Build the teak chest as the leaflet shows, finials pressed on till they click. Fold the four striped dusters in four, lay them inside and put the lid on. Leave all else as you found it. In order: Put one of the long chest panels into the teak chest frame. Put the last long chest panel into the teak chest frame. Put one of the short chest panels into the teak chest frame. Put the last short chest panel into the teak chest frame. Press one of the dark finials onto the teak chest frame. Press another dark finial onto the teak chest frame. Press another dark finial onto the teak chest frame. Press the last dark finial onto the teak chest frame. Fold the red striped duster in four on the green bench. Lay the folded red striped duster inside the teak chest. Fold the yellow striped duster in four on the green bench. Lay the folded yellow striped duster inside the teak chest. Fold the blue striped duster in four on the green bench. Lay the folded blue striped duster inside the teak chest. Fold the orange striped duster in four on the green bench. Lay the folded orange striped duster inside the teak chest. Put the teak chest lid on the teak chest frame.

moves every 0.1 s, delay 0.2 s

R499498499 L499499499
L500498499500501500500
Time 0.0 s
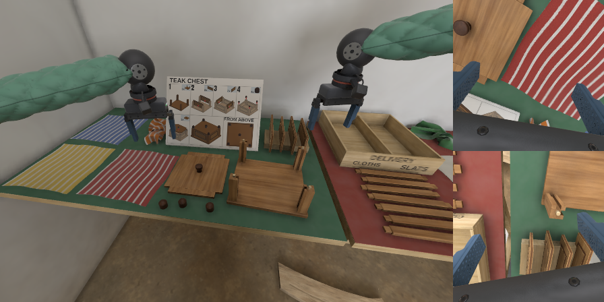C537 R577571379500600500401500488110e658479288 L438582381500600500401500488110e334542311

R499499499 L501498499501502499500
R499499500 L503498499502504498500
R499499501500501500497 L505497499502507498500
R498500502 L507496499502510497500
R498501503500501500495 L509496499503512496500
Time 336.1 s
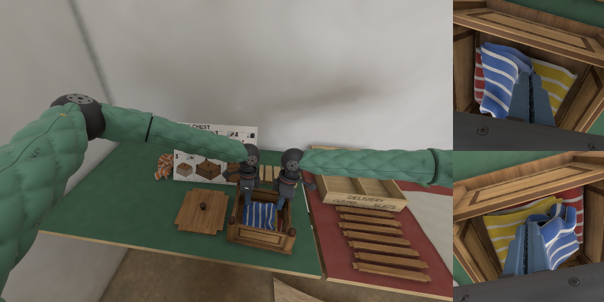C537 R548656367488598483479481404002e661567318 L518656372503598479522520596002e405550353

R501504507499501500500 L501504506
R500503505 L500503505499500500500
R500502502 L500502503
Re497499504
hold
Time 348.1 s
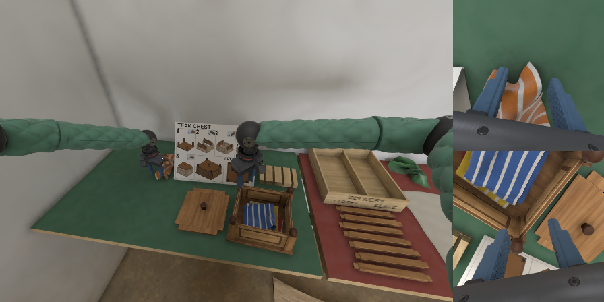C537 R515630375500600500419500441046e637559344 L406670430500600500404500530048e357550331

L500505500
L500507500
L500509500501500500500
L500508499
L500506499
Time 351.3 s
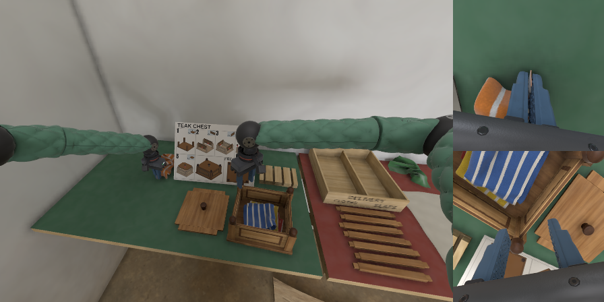C537 R515630375500600500419500441046e637559344 L407677430500600500405500530005e358555332

L500499499500500500495
hold
hold
hold
hold
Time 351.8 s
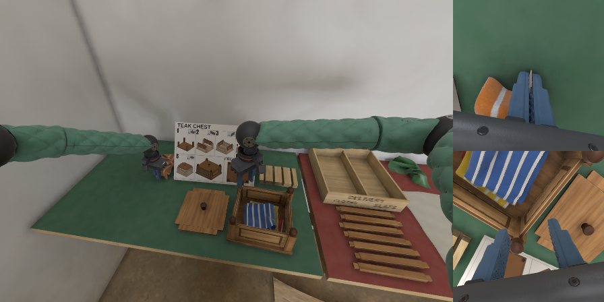C537 R515630375500600500419500441046e637559344 L407677431500600500404500530002e358555332

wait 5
L499494498
L498489497e504500502
L496483497e503496502
L495479496
L495476495
L495476495
L494473494e498491498
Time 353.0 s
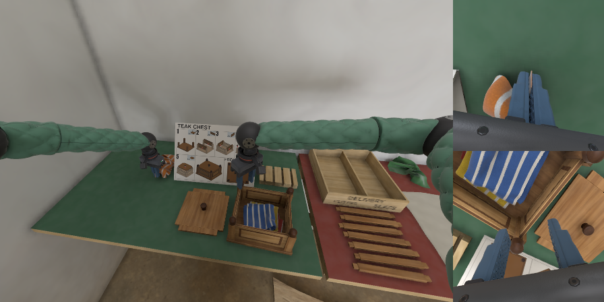C537 R515631375500600500419500441046e636559344 L405671429500600500404500530002e355550329

L493471493
L493468491
L492467490
L491466490e494486493
L492466489
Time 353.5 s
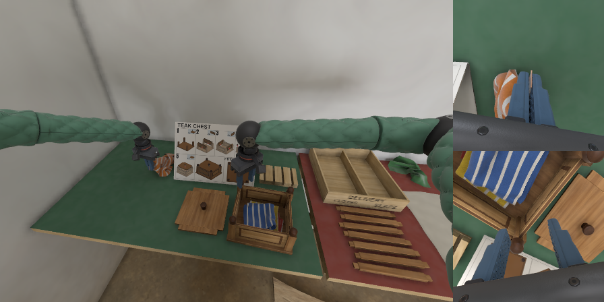C537 R515630375500600500419500441046e637559344 L402655426500600500405500530002e348540323

L492465489
L493467488
L494466487e494489492
L496466486e495487492
L497467484e495486491
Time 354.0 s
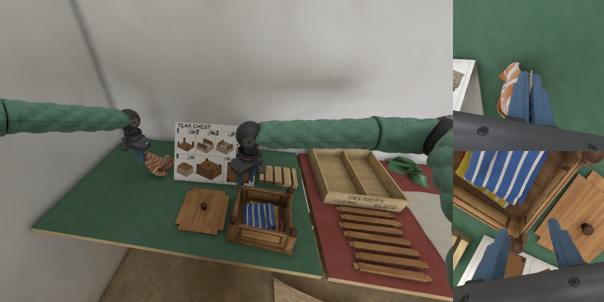C537 R515630375500600500419500441046e637559344 L397638421500600500404500530002e341530315

L497467484
L498467484
L498467483
L498468483e496490492
L498468484e497488492
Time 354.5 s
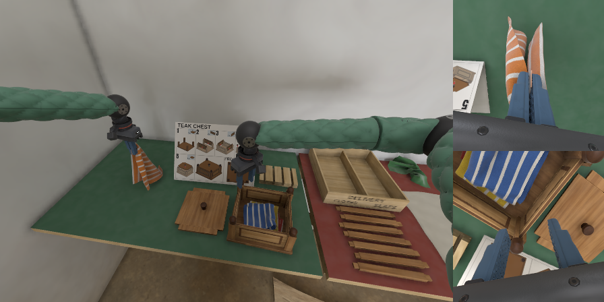C537 R515630375500600500419500441046e637559344 L396620413500600500405500530002e335522306

L500469483e497490492
L500472482e497491492
L501473482
L502476483
L502477482
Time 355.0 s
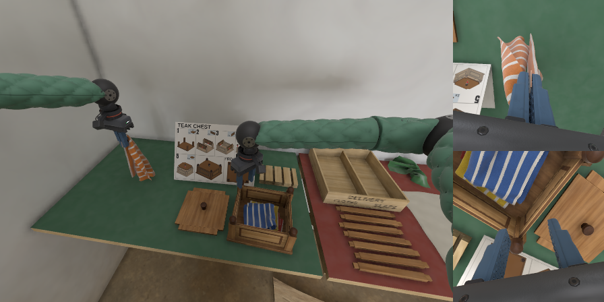C537 R515630376500600500419500441046e637559345 L395605404500600501405500530002e330514297

L503477482
L502478482
L502481484e499495496
L503486488e502495500
L502490491
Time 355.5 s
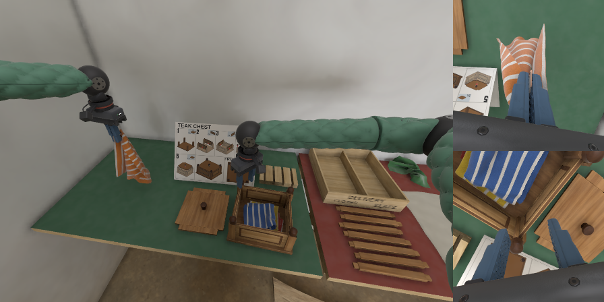C537 R515630376500600500419500441046e637559345 L395593395500600500404500530002e326511290

hold
L501497498
hold
hold
hold
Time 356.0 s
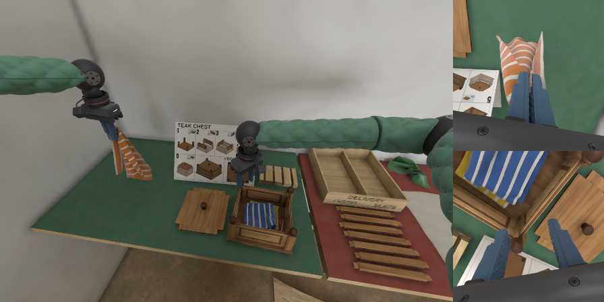C537 R515630376500600500419500441046e637559345 L396590392500600500404500530002e326510288

hold
L502498498
hold
hold
L501498499
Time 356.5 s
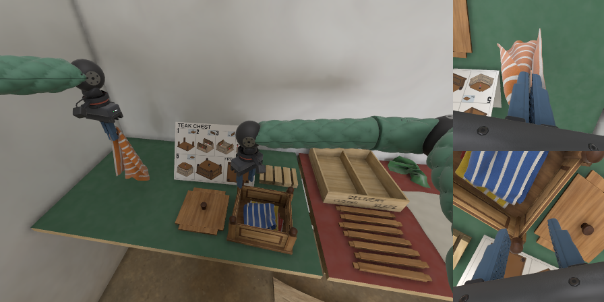C537 R515630376500600500419500441046e637559345 L396590392500600500404500530002e326510288

hold
hold
hold
hold
hold
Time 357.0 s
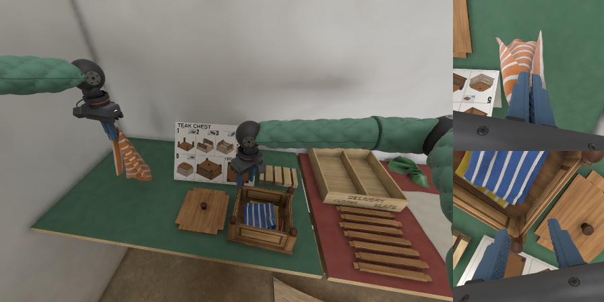C537 R515630376500600500419500441046e637559345 L396590392500600500404500530002e326510288

hold
hold
hold
hold
hold
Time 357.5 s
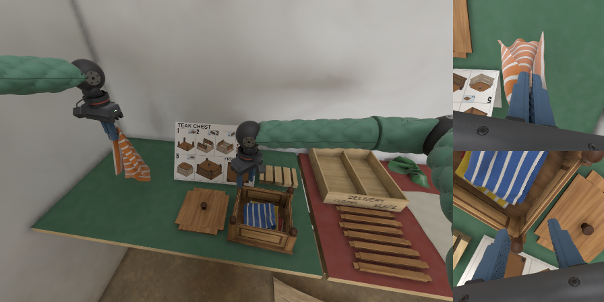C537 R515630376500600500419500441046e637559345 L396590392500600500404500530002e326510288

hold
hold
hold
hold
hold
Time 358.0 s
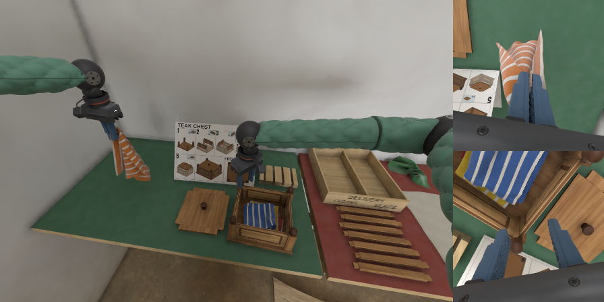C537 R515630376500600500419500441046e637559345 L396590392500600500404500530002e326510288

hold
hold
hold
hold
hold
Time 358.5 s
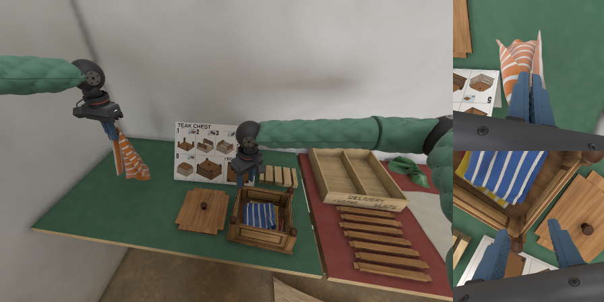C537 R515630376500600500419500441046e637559345 L396590392500600500404500530002e326510288

R497498499501500500500
R491498499502500501500
R484497499504501503500
R477497500505501504500
R470496500507501505500e480503513
R463495500509501506500e476504515
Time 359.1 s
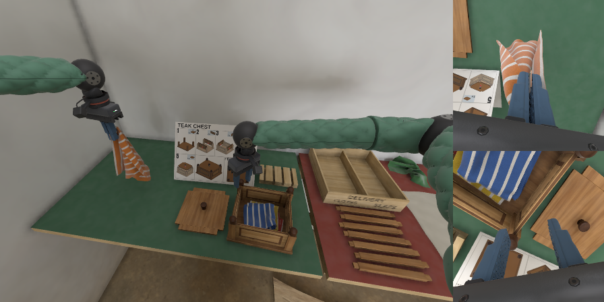C537 R509629376497600505419500442046e633560347 L396590392500600500404500530002e326510288

R457494500510501507500e471506517
R452494499511501508500e468509518
R450493499512501508500e466511518
R450493500512501509497e463510517
R451495500512501509500
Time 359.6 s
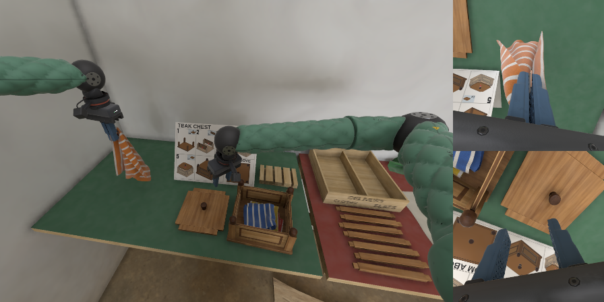C537 R487627376486596522418501443046e618562356 L396590392500600500404500530002e326510288

R451496500513501509500
R450497500514501509500
R450499499515501510500e460517512
R451501499515501510500
R451500500514501510500
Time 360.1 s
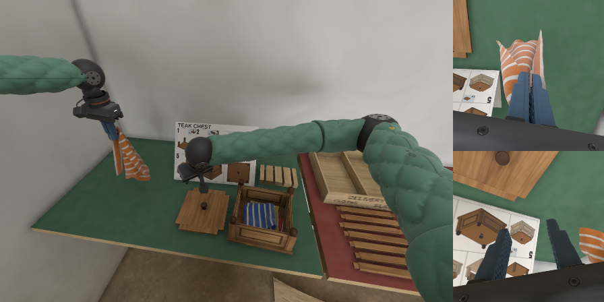C537 R462625377473587542416501445043e602568363 L396590392500600500404500530002e326509288

R450500500514501510500e456524506
R452499500515501509500e456520505
R458499499514501508500e460521502
R464500499511500507500e467520500
R473500501509500506500e475515499
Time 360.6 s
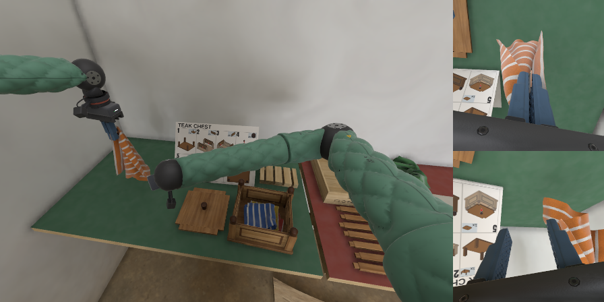C537 R432626378460565565415501447043e575580367 L397590392500600500404500530002e327509288

R480501502506500504500e480511499
R487502506504500502500e486508499
R492504509e491506499
R495504509e494505499
R497503506500500501500e495505499
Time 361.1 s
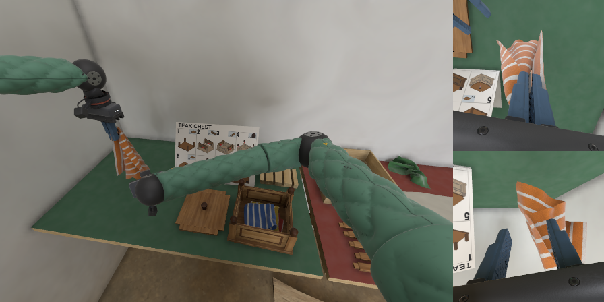C537 R420628380456554572415501447043e566585367 L397590392500600500404500530002e327509289

R499502503e497502500
Re497501500
hold
hold
R501498499
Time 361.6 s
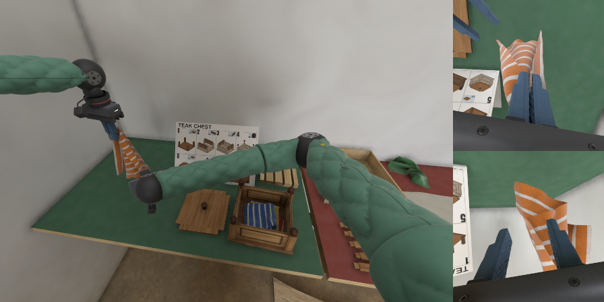C537 R418629382456553572415500448043e565585367 L397590392500600500404500530002e327509288

hold
R502498499
hold
hold
R501498499
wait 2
R500500501
R498501504
R497502507
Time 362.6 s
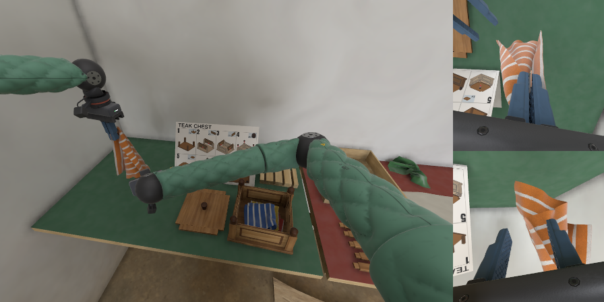C537 R418629383456553572415500447043e565585367 L397590392500600500404500530002e327509288

R496503509500500500497
R496504510
R496504510
R496503510e493501500
R496503510500500500497e493500500
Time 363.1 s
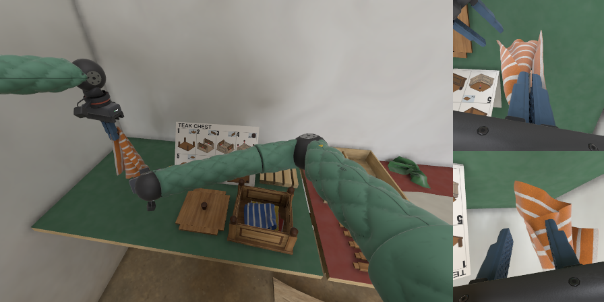C537 R416632387456553572415500448040e564586367 L397590392500600500404500530002e327509288

R496503510e494501500
R496504509
R496503508
R497501506
hold
